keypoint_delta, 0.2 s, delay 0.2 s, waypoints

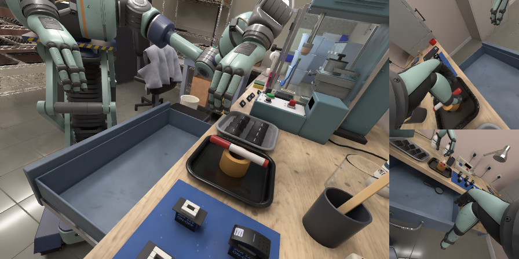R -278 174 428, 4 100 -7, 76 -8 -64, 96, tips 15 -12 123, 21 106 124, 4 106 125, -13 107 122. L 90 144 376, 0 100 -1, 58 1 81, 36, tips 15 -21 124, 21 -72 126, 4 -72 126, -13 -73 122. Camera 431, 9 52 85, 98 -18 0

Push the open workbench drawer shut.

R478558526491502465528495528 L495497508502501505497501497t500500500i500500500m500500500r500500500
